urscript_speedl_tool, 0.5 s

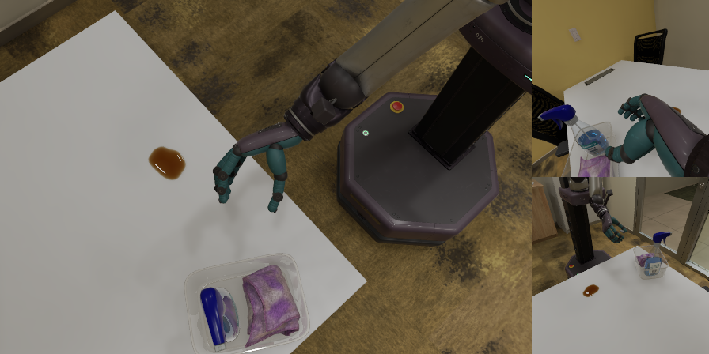R -27 694 227, -17 58 -80, -98 -2 20, 65, tips 15 7 125, 21 87 126, 4 87 125, -12 88 122, -27 89 109. Camera 922, 0 93 36, 100 0 0

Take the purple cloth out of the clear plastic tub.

speedl(in_tool([0.016, -0.051, 0.123, -0.19, -0.44, 0.10]), a=5)
rq_move(82)
set_thumb([0.000, 0.000, 0.000])
set_index([0.000, 0.000, 0.000])
set_middle([0.000, 0.000, 0.000])
set_ring([0.000, 0.000, 0.000])
set_little([0.000, 0.000, 0.000])
